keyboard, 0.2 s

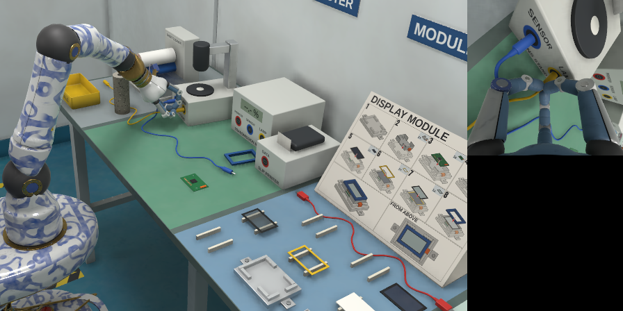R -137 799 1573, 59 76 27, 70 -32 -63, 2, tips 0 -11 133, 5 3 130, -10 4 133. Base. Camera 847, 3 52 85, 100 -6 0

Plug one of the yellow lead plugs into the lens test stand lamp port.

> a5 f1 s2 x2
